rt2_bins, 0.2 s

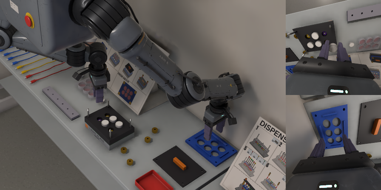R 490 -328 84, 0 0 -100, -100 -2 0, 58. L 215 59 141, -1 0 -100, 35 94 0, 28. Base. Camera -609 -1149 1381, 51 58 -64, 77 -63 4

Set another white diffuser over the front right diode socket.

0 128 128 128 128 128 128 99 122 105 128 128 128 180 255 128 128 128
